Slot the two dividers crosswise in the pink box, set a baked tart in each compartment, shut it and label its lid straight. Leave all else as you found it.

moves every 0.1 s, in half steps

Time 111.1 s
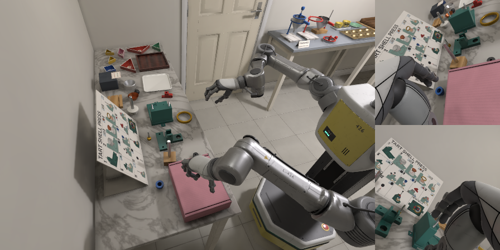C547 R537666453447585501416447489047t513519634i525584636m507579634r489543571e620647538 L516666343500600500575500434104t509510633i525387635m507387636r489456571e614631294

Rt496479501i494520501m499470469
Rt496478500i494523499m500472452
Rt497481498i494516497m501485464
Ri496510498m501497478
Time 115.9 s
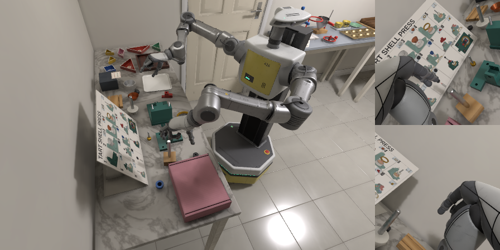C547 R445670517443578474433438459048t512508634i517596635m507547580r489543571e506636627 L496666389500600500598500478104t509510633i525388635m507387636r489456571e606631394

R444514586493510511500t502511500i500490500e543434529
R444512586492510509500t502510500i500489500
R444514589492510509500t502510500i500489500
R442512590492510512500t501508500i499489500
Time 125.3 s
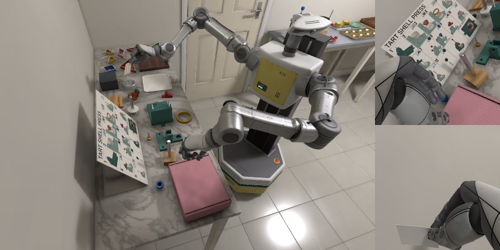C547 R425656521424560476443420482000t517544634i518556635m507549567r489547560e528623608 L513666363500600500598500478022t515468635i526430635m507430636r489457571e621631371

B510566500
B510565500
B509562501
B508557501
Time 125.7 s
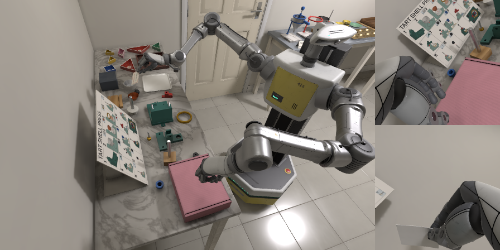C547 R440656498424560476443420481000t517544634i518556635m507549567r489547560e543623585 L527666340500600500598500478022t515468635i526430635m507430636r489457571e635631348

B507550501
B506541500
B505529500
B503517500
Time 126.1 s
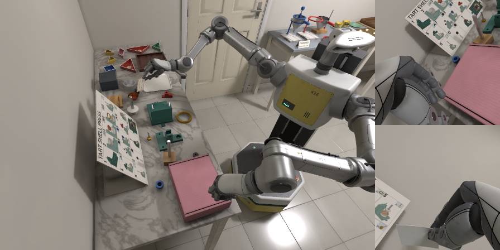C547 R449656484424560476443420481000t517544634i518556635m507549567r489547560e553623570 L536666326500600500598500478022t515468635i526430635m507431636r489457571e645631333

hold
hold
hold
Rt501512495i501493498
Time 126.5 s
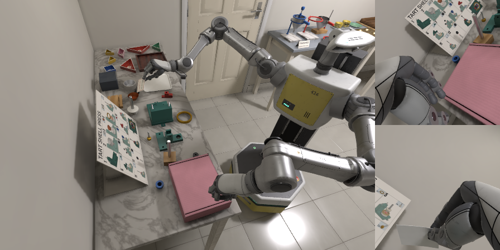C547 R449657485424560476443420482000t517544634i518556635m507549567r489547560e553623568 L536666327500600500598500478021t515468635i526430635m507430636r489457571e646631331

hold
hold
R503496500
Rt501510496
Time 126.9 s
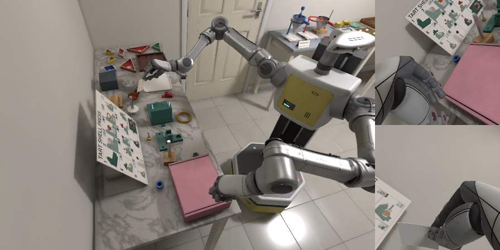C547 R449657484424560476443420482000t518545633i518557635m507549567r489547560e553623568 L536666326500600500598500478021t515468635i526430635m507431636r489457571e646631331

hold
hold
R521494488499498498500 L492514506500502500500
R543490474496496498500 L480530514500506500500
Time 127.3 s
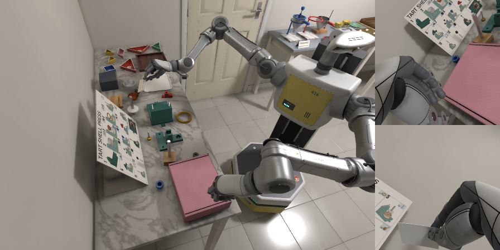C547 R451656482425561474442420482000t518545633i518557635m507549567r489547560e554622568 L535668327500600500597500477021t515468635i526430635m507431636r489457571e645632332

R563488460495496497500t501510497i502491497 L468544521500508500500
R577488449493494495500t501510497 L464550525501510502500
R585488437491492495500t501510496 L468544524501510502500
R586490428491492495500t501510496 L477532516
